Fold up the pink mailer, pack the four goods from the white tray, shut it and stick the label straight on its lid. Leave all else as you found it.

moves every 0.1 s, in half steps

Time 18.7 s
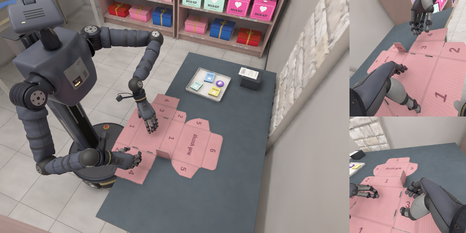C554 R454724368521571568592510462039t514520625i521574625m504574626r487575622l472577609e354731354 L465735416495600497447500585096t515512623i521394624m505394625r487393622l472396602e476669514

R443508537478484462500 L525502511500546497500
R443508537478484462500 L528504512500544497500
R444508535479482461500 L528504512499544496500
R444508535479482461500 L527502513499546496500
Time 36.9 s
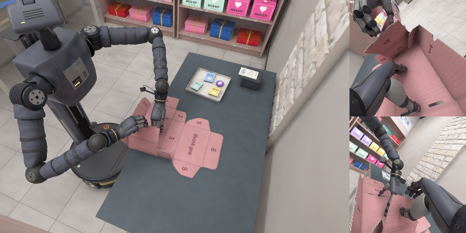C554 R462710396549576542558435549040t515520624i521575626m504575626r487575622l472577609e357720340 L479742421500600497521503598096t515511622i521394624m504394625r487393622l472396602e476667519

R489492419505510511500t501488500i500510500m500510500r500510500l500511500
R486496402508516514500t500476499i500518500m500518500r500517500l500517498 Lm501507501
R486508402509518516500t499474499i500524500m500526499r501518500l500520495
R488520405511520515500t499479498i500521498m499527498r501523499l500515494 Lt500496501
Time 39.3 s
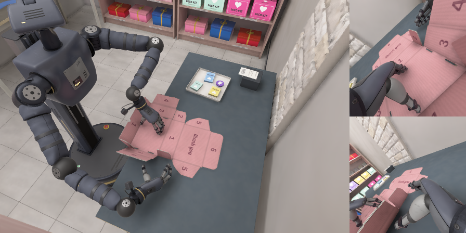C554 R484730352499530596600501501096t515488623i521605625m504607625r488608621l472603603e390710341 L472741412496600496413498550096t515512623i521394624m504394625r487393622l472396602e477672501

R505508504
hold
R502502499500500500500
Lm501499500
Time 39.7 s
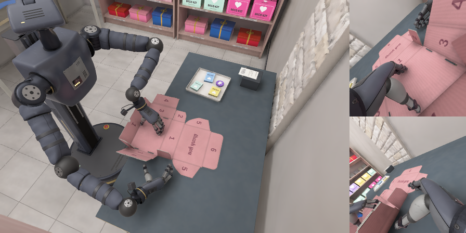C554 R485731352500528596600502500096t515488623i521605625m504607625r488608621l472603603e391710342 L471741412497600496413499550096t515512623i521394624m503394625r487393622l472396602e477672501

hold
hold
Lm501498501
R500500500
hold
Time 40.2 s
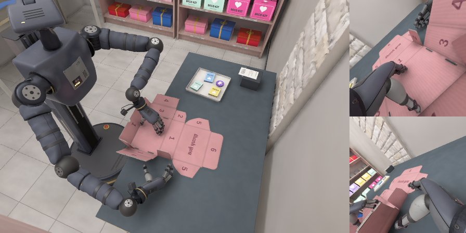C554 R485731353500528596600502500096t515488623i521605625m504607625r488608621l472603603e392710342 L471741412497600496413499550096t515512623i521394624m504394626r487393622l472396602e477672501

hold
Lm501498500
hold
hold
Lm501497500
hold
hold
L500506500
Lm502497499
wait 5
Lm500499501
hold
hold
hold
hold
Lm500500501
hold
hold
hold
hold
Lm501500500
hold
hold
hold
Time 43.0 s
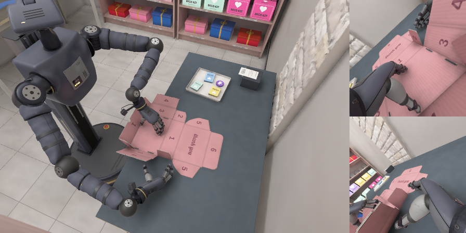C554 R485731353500528596600502500096t515488623i521605625m504607625r488608621l472603603e391710342 L472741412497600496413499550096t515513623i521394624m504393625r487393622l472396602e477672501

L498506501500500500500m500500499e500496497
L497504502496500488500
L494502502491500477500m500501500
L491496501488500469500
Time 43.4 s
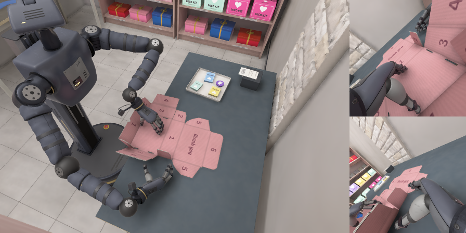C554 R485731352500528596600502500096t515488623i521605625m504607625r488608621l472603603e391710342 L471741412509599491414512549096t514514622i521394624m504394625r487393622l472396602e477673501

L491498504488500467500
L491500504487500465500t502498501e496520484
R502502503 L491500504488500467500
R510504527 L494502502493500480500
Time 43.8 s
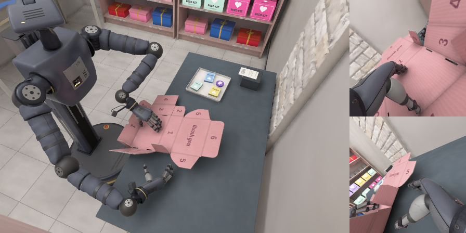C554 R485731353500528596600502500096t515488623i521605625m504607625r488608621l472603603e391710342 L470739413532593483420536547096t514513623i521394624m504394625r487393622l472396602e476677498

R518506556 L498504501497500492500t502497501m499500500
R524506571
R524506567e502516516 L503506500500500500500t503497501
R514506539499500496500 L506508498505500511500
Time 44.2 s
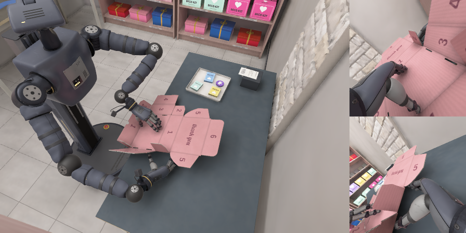C554 R490733367499528596600502500096t515488623i521605625m504607625r488608621l472603603e391714346 L470739413531593483420536548096t514513623i521394624m504393625r487393622l472396602e476678497

R505504511498500494500 L510510497509500523500
R502502499497500492500 L510512497511500529500m500501501
R500502500497500492500 L510512497512500531500t503497501m501501501e504480509
R501502502499500491500 L508512497512500531500e504480505
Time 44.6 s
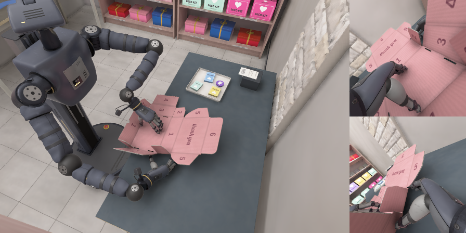C554 R490734368501530595600497500096t514488623i519605624m504607625r488608621l472603603e391715346 L471740412512599491415515550096t516512623i521394624m503393625r487393622l472396602e477674500

R500498500500498493500 L508514497513500532500e502484503
R487482502500494500500i503502499 L508516497515500534500e502488503
R475462506503490508500 L506516498513500532500t502499500m502502502e502490503
R465460510511492515500t502500500 L502514499508500521500t501500500e501496502
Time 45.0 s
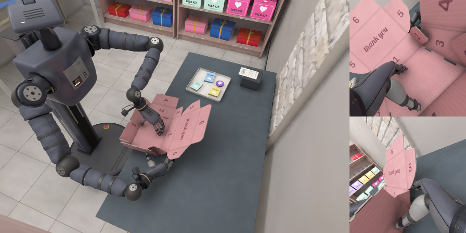C554 R486729369496528596600500505096t514488623i520603625m504607625r488608621l472603603e389715345 L472741412494600499413495549096t517510623i521394624m503393624r487393622l472396602e477671500

R461466518516498518500i504505498 L498514501504502512500t499502499
R460476519518504522500 Lt498502500m503502502
R459480522519506523500t502500500
R457484526518506522500i502504499 Lt499501500
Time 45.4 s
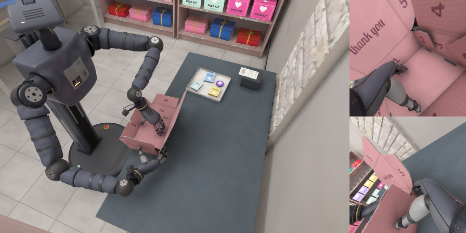C554 R477723373496514599599516502096t515488623i522606624m504607625r488608621l472603603e379717342 L472741412493600499413495550096t515512623i521394624m503394625r487393622l472396602e477670500

R457488526513504518500 Lm504501502
R473494517507502510500t501501500
R489500508i500499500r500498501
Rt501502500i498498501m500497501
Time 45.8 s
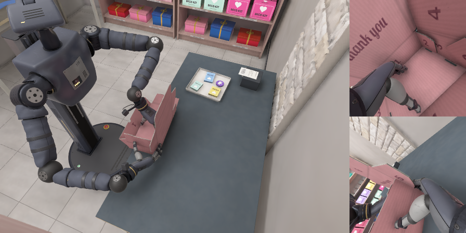C554 R472721375497509600598521501096t516489623i523608623m504609625r487610621l472604602e371719340 L472741412494600498413495549096t515512623i521394624m503394625r487393622l472396602e477670500

Rt501503500i498498501m501496501r500495501 L496518501m504501502
Rm501495501r500495501
Rt500503501r500494502
Rt500501500
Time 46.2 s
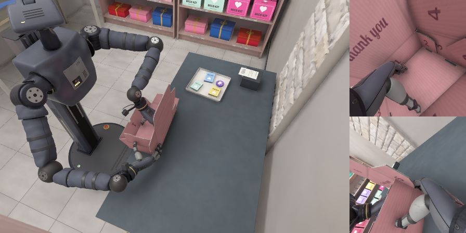C554 R472721375497509600598521501096t517491623i521607624m504608625r487609621l472604602e371719340 L472741412494600498413495549096t515512623i521394624m504394626r487393622l472396602e477670500

Rt499501500i500499500m501495501r500494502l499501499
Rt499501500 Lm504500501
Rr501494502
Rt499498501 Lm504499501
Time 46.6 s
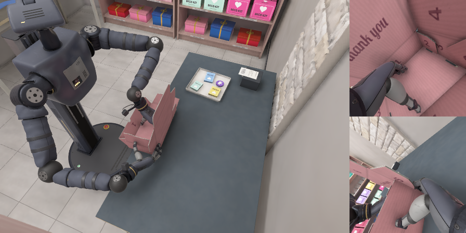C554 R472721375497509600598521501096t516491623i521603625m504605625r487607622l472602603e371719340 L472741412494600498413495549096t515512623i521394624m504395625r487393622l472396602e477670500

Rt499497500i500503499r501495501l499503498
Rm500498501l499504498
Rt500499500i500504499 Lm504498501
R519512492495494494500i500502499l500504498
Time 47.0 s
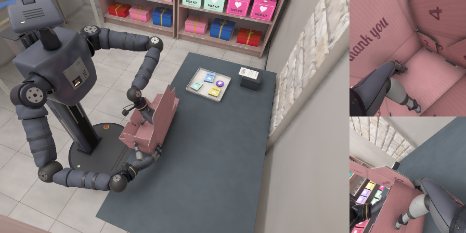C554 R472721375497509600598521501096t515488623i521606624m504606626r487607621l471605602e371719340 L472741412494600498413495549096t515512623i521394624m504395625r487393622l472396602e477670500

R547524473489490481500l501500500
R560532464483488473500m499499500
R557536463479492471500r500502500 Lm503499501
R549540465480502472500i500499501m500502499r500504499 L496494501501500504500
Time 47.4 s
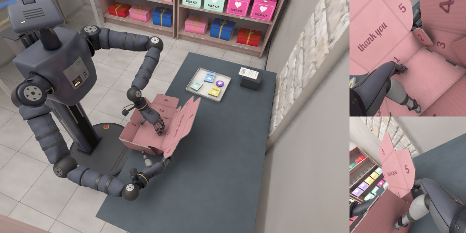C554 R484728368493523597600501507096t515487623i521607624m504604626r488604622l472605602e387716344 L472741412494600498413495549096t515512623i521394624m505393626r487393622l472396602e477670500

R544546466482512478500 L492458503498498497500
R531536475487512485500r500502499 L481428501499492496500m499500500e504458495
R510514490m500501500 L459422505508484501500m497501499
R500502497 L438446510511484505500
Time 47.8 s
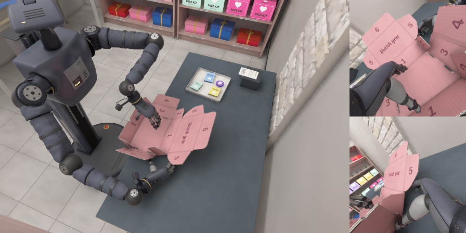C554 R489734364501530595600492501096t515488623i521606624m504606625r488606621l472605602e392715347 L467728413496600499410497543096t515512623i521394624m506393626r487393622l472396602e478663497

L425476515508490504500
L419500521504494502500e497504468
Re495498494 L417514528502498499500e494510465
L435542522497500492500e493530466
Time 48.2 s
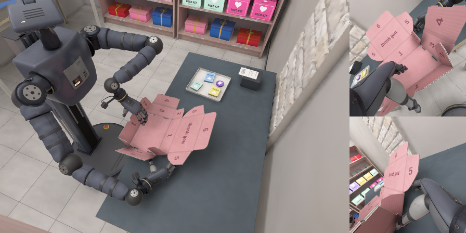C554 R489734364501530595600492501096t515488623i521606624m504606625r488606621l472605602e392714346 L450727417495600502408495538096t515512623i521394624m504393625r487393622l472396602e477663490

L465578510493500483500e491554467
L506572498493500487500e492542486
L539534489500500500500e502508513
L547506486508500514500
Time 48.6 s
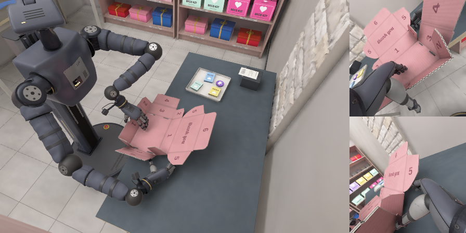C554 R489734364501530595600492501096t515488623i521606624m504606625r488606621l472605602e392714346 L451739417500600500407500538096t515512623i521394624m504393625r487393622l472396602e476670487

L530504491513500525500
L515508494510500525500
L508516497507500517500
L501518502504502509500
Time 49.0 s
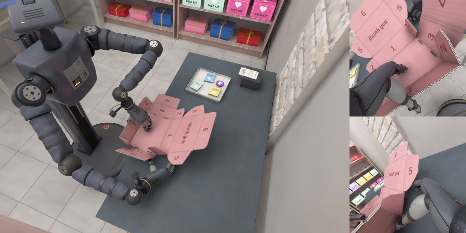C554 R489734364502531595600492501096t515488623i521606624m504606625r488606621l472605602e392714346 L454740416487599506408486537096t515513623i521394624m504395624r487393622l472396602e477669491

hold
L498518501502500506500t500499500
L498518501t500498501m501498502
Lm501497502
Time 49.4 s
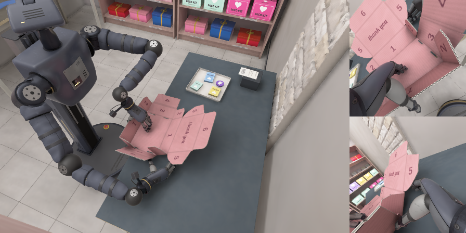C554 R489734364501531595600492501096t515488623i521606624m504606625r488606621l472605602e392714346 L454740416488599506408486537096t515512623i521394624m504396624r487393622l472396602e477670491

Lm501496502
hold
Lm501495501
hold
Lm501494501
hold
Lm502493501
R502500499 L500520503504502509500
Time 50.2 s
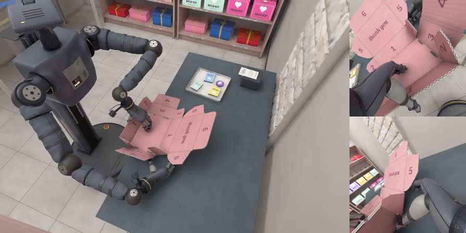C554 R489734364501531595600492501096t515488623i521606624m504606625r488606621l472605602e392714346 L454740416488599505408487537096t515512623i521394624m503396625r487393622l472396602e477670491

R489490505501502502500 L503518508508514511500
R475478510502502503500 L508516511511528515500m502492500
R470474517507500510500 L511514515513534518500e504486529
R469474522512500516500 L512514516513536518500t496500499e503480525
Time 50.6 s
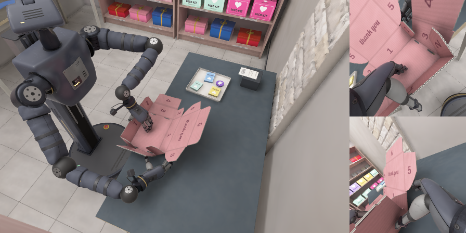C554 R484730366501528596600496500096t514488623i521606624m504606625r488606621l472605602e385716344 L456739417486598513416481550096t519511623i521394624m503392625r487393622l472396602e477667494

R473476527515500521500t501500500i501500500 L513514518513538518500t494500499m503495500e502484523
R475478528518502524500 L514514517513538518500t494500499e503492528
R478482524519506526500 L514514512514536517500t496499500e502496520
R476484525517508527500 L513514511514536517500t498498501m502496501
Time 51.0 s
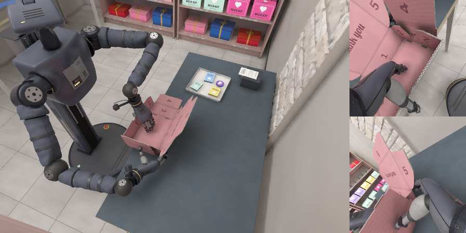C554 R479724371499518598599511499096t514488623i521606624m504606625r488606621l472605602e376718341 L458738419485596522431473567096t514512622i521394624m504392625r487393622l472396602e478662498

R473484527515512524500t502500500 L513514511516536516500t499497501
R469486529511514519500i500498500 L513514511516536516500m502496501
R481492521508510511500i500497500 L512514513516536516500t500497500
R494498509i500497501 L511514512516534516500
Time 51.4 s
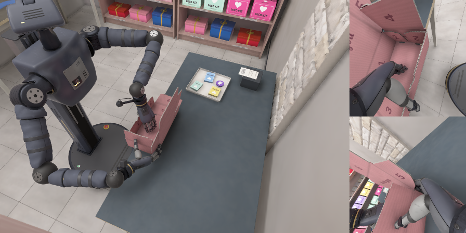C554 R472721376506509599596527491096t516488623i522606624m504608625r488608621l472605602e366718338 L462736420486593533452464580096t514510623i521394624m504394626r487393622l472396602e478661500

Ri499500501m500498500r500498501 L507516510512522513500t500498500
Ri499501500 L501518509509510509500
R502500503500498500500m500498500 Lm501493499
Rr499497502
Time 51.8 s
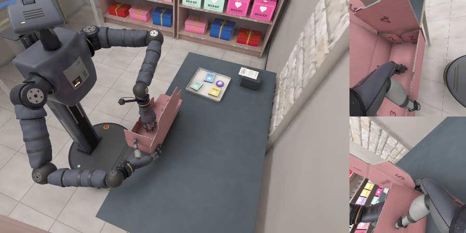C554 R472720377507508599596528491096t516488623i521606624m504608625r488609621l472605602e366718338 L463736421487592538464460584096t516508623i521394624m504395626r487393622l472396602e478661500

Rt500500499 Lm501493499
Rm500497501r500496502
Rt500501500r500495501 Lm501493499
R501502502t500502501 Lm501492500
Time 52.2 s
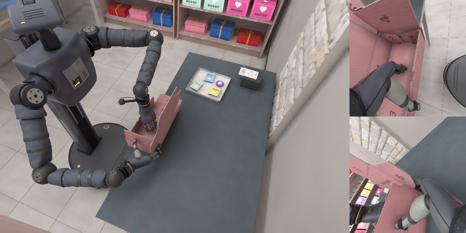C554 R472720377507508599596528491096t515487622i521606624m504607625r487608622l472605602e366718338 L463736421487592538464460584096t516509623i521394624m504395625r487393622l472396602e478661500

Rt500503501m500497501r500495501 Lt498499500m501492500
Rt500505501 Lm501492500
hold
Rt500504501
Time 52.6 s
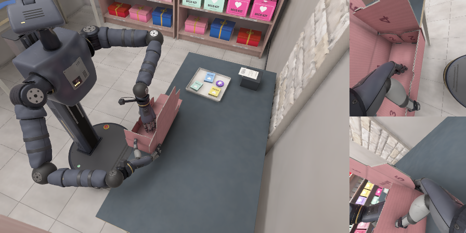C554 R472720377507508599596528491096t516492623i521606624m504606626r487608622l472605602e366718338 L463736421487592538464460584096t516508623i521394624m504394625r487393622l472396602e478661500

Rt500501500r500495501
hold
Lm501491499
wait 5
Rm501499499 Lm501491499
hold
Lm501490499
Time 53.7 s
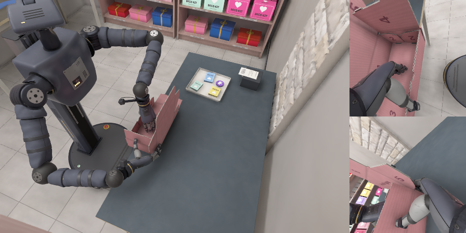C554 R472720377507508599596528491096t516491623i521606624m505606625r488607621l472605602e366718338 L463736421487592538464460584096t515509623i521394624m504394625r487393622l472396602e478661500

Rr501496501
hold
Rm500499501 Lt499500500
hold
Rr500495502
hold
R502500506496510501500m499500500
R499500513488524501500
R497502517486530501500 Lm501489499
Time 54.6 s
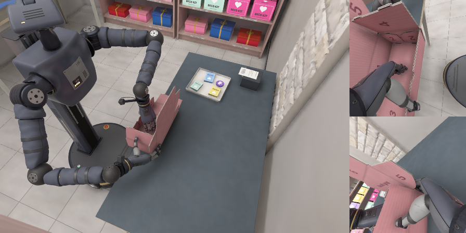C554 R472720378516512598594528482096t516492623i521606624m504606625r488607622l472605602e362717337 L463736421487592538464460584096t515509623i521394624m504394625r487393622l472396602e478661500

R497504517485532496500 Lt500499500
R500508517483532490500
R500510520481530487500i501499501r500497500
R500512517480526482500r500499500 Lm500488499
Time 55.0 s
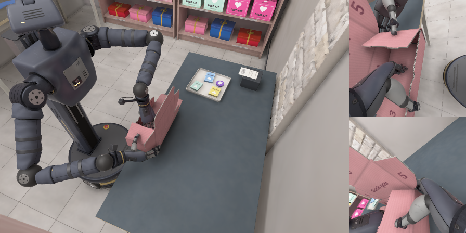C554 R472722380538521590589519458096t517490623i520607623m504606625r488604623l472605602e353715334 L463736421487592538464460584096t516508623i521394624m505395625r487393622l472396602e478661500

R499514516481522477500r499500499
R500512510484516482500t497502500i501497501
R504508505491508491500i501497501r499501499
Rt495501500r500502500 Lm500488498
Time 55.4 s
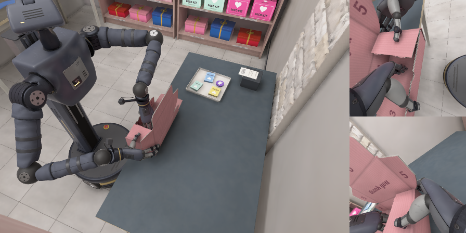C554 R472723382550523583585505447096t518491623i521605624m504606625r487604622l472605602e349719339 L463736421487592538464460584096t516508623i521394624m504394626r487393622l472396602e478661500

R506508501r500503500 Lt499503500m500488498
Rt494502500 Lt499504500
Lm500487498
Rt494502500
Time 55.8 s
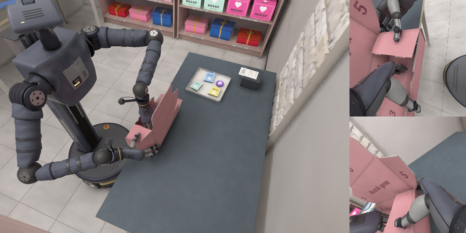C554 R472723382551523583585505447096t518491623i522605624m504606625r487607622l472605602e349719339 L463736421487592538464460584096t515513623i521394624m504394626r487393622l472396602e478661500

Rt493502500i499498500
Ri499497500
Ri499497501 Lt500498500
Rt493502500i499496501
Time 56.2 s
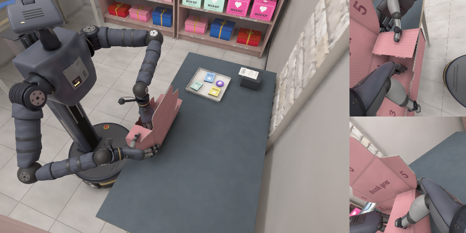C554 R472723382551523583585505447096t517491623i521603624m504606625r487607622l472605602e349720339 L463736421487592538464460584096t515512623i521394624m504394626r487393622l472396602e478661500

Ri500495501 Lt500498500
Ri500495501 L497512507
Rt493502500i500494502 L492478513t500501500
Ri500493503 L486438515508500504500t500502500m500488497e498454504
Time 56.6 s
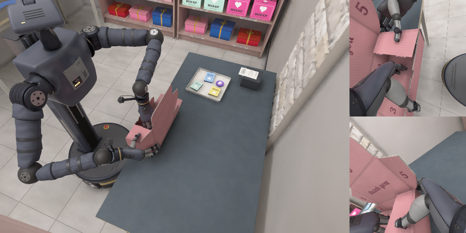C554 R472723382551523583585505447096t516490623i521599626m504606625r487607622l472605602e349720339 L462732423486591539465458584096t515511623i521394624m504383624r487393622l472396602e478660501

L489406505504498502500m500502500
Rt493503500i500495501 L494404499499492498500m500510501
Ri499497500 L501432492492482496500m500511502
Rt493503500i499500499 L507464485488474494500
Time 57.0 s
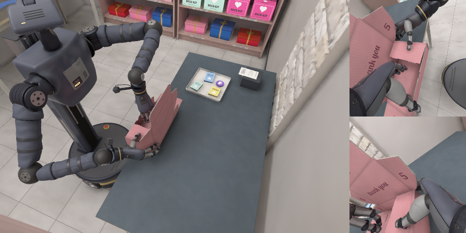C554 R472723382551523583585505447095t515490623i521595627m504606625r487607622l472605602e349720339 L461715422485592536458461582096t515513623i521394624m504391625r487393622l472396602e477649503

Ri500502499 L507486483485470493500
Ri500501500 L508494480485468493500
Ri500499501 L508500480485468493500
L508502480484468492500
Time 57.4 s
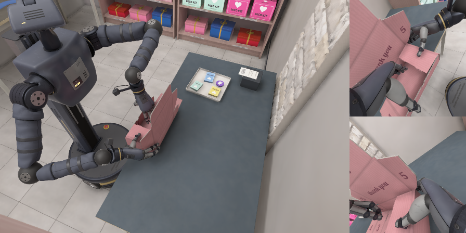C554 R472723382550523583585505447096t515491623i520598626m504606625r487607622l472605602e349720339 L463714417483596520435474572096t515512623i521394624m504393625r487393622l472396602e477648503

Ri500499500 L508502480484470492500
Ri500500499 L506502478484470492500e501498487
Ri501501499 L508502477484468492500e499498478
L508502474484468492500
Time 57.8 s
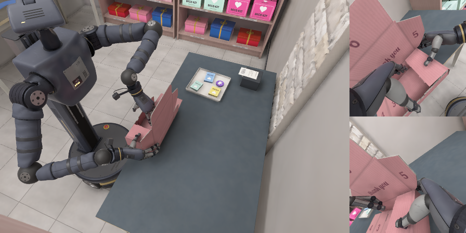C554 R472723382550523583585505447096t515491623i521598626m504606625r487607622l472605602e349719339 L465714411486599504419486557096t515512623i521394624m504393625r487393622l472396602e477648500

Ri500498501 L510502473484468492500
Rt495502500 L511502475484468492500
Ri500497501 L510502473484468492500
Ri500499500 L510500473485472493500
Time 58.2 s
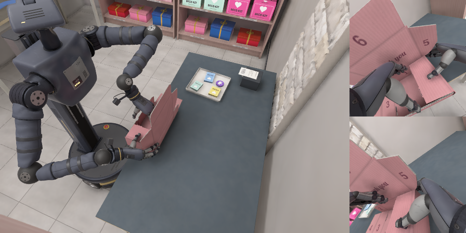C554 R472723382550523583585505447096t515491623i521597626m504606625r487607622l472605602e349719339 L467714406492599492408496539096t515512623i521394624m504393625r487393622l472396602e477651494

L506500484489482495500
R502506499
L501500502500500500500
Ri500499501 L501500502
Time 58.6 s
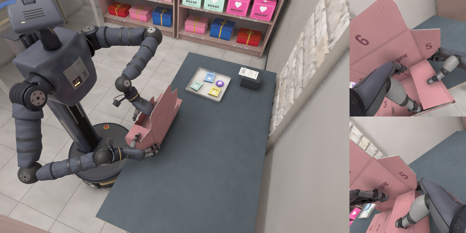C554 R472723382550523583585505447095t515491623i521597626m504606625r487607622l472605602e349719339 L468714403495599487405499532096t515512623i521394624m504393625r487393622l472396602e477652492

Ri500498501
Ri500499500
Rt496502500i500500499
Ri500501499
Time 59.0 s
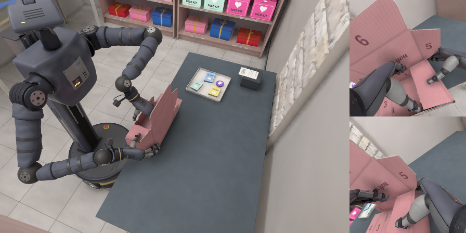C554 R472723382550523583585505447095t515491623i521597626m504606625r487607622l472605602e349719339 L468714403495599487405499532096t515512623i521394624m504393625r487393622l472396602e477652492

hold
Ri500498501
Ri499497501
Ri499496501
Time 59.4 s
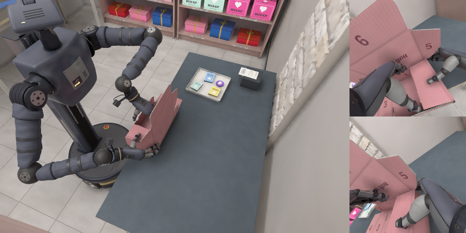C554 R472723382550524583585505447095t515491623i520596626m504606625r487607622l472605602e349719339 L468714403495599487405499532096t515512623i521394624m504393625r487393622l472396602e477652492

Ri500499500
Ri500499500
Ri500501500
Rt496502500
hold
Ri500499500
hold
Ri501499500
Ri501498501
Ri500497501
Rt497502500i500498501
Ri500499500
Ri500501500
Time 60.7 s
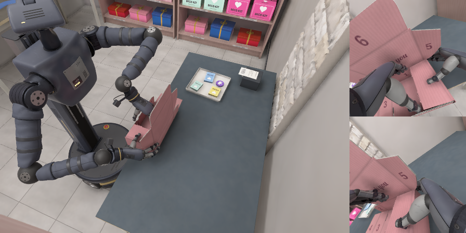C554 R472723382550524583585505447095t516491623i521596627m504606625r487607622l472605602e349719339 L468714403495599487405499532096t515512623i521394624m504393625r487393622l472396602e477652492

hold
Ri500501499
Ri500500499
Rt496501500i500501499
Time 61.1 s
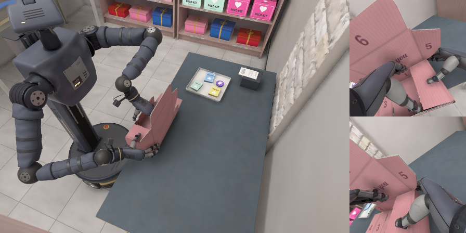C554 R472723382550524583585505447095t516491623i521597626m504606625r487607622l472605602e349719339 L468714403495599487405499532096t515512623i521394624m504393625r487393622l472396602e477652492

Ri500501500
hold
Ri500498501
hold
Ri499496501
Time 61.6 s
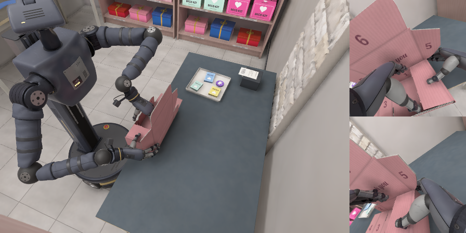C554 R472723382550524583585505447096t516491623i521598626m504606625r487607622l472605602e349719339 L468714403495599487405499532096t515512623i521394624m504393625r487393622l472396602e477652492

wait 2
Ri500499500
Rt495502500
hold
Ri501500500
Lt500491502i500503501m500504500r500503500l500502501
